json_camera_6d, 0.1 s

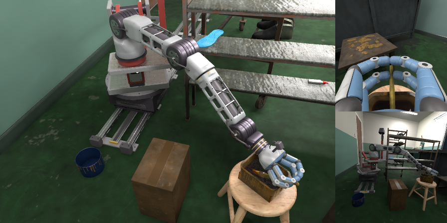R 439 239 864, 63 68 -39, -77 46 -44, 0, tips 19 -8 130, 18 5 130, -18 11 131, -18 -10 131. Base. Camera 1228, -7 -75 -66
{"arm": {"position": [0.439, 0.239, 0.864], "rotation": [0.120, -0.572, -0.811, -0.771, 0.461, -0.439], "gripper": 0.000, "thumb": [0.019, -0.008, 0.130], "index": [0.018, 0.005, 0.130], "middle": [-0.018, 0.011, 0.131], "ring": [-0.018, -0.010, 0.131]}, "base": [0.000, 0.000, 0.000]}

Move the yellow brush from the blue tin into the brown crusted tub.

{"arm": {"position": [0.439, 0.240, 0.864], "rotation": [0.120, -0.572, -0.811, -0.771, 0.461, -0.439], "gripper": 0.000, "thumb": [0.019, -0.012, 0.133], "index": [0.018, 0.008, 0.134], "middle": [-0.018, 0.011, 0.133], "ring": [-0.018, -0.010, 0.132]}, "base": [0.000, 0.000, 0.000]}
